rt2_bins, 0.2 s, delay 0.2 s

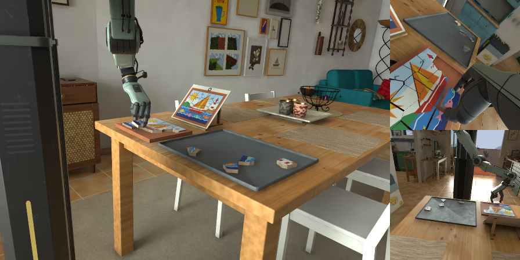R 206 521 58, -5 14 -99, 33 -93 -15, 31, tips 20 21 149, 19 90 150, 8 54 76, -13 52 67. Base. Camera -23 -691 371, 36 89 -27, 93 -36 5

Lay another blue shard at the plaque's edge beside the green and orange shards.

0 128 128 122 128 128 128 219 128 128 128 128 128 128 128 128 128 128 128 128 128 128 128
